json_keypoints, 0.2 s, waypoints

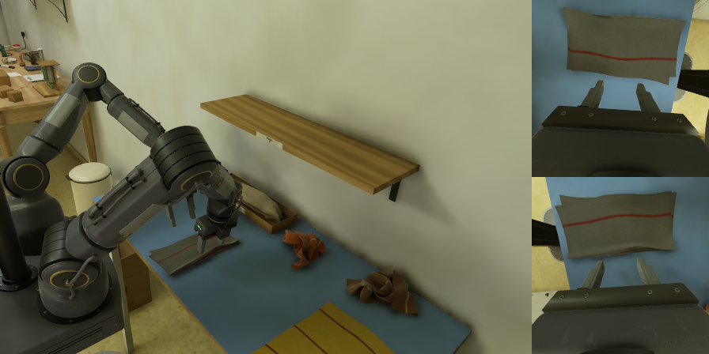R 425 -162 69, 0 29 -96, 100 0 0, 60. L 426 -3 68, 0 -30 -95, -100 0 0, 60. Base. Camera -74 -911 784, 60 64 -48, 75 -66 6
{"right": {"points": [425.3, -197.0, 183.3, 385.6, -162.0, 68.5, 465.1, -161.7, 68.6]}, "left": {"points": [426.8, 33.0, 182.1, 386.6, -2.8, 67.7, 466.2, -2.8, 67.5]}, "base": [0.0, 0.0, 0.000]}

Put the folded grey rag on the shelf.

{"right": {"points": [425.7, -180.4, 157.6, 385.2, -148.3, 42.2, 464.7, -148.1, 41.8]}, "left": {"points": [425.6, 13.4, 156.8, 386.2, -18.5, 41.0, 465.8, -18.5, 41.2]}}
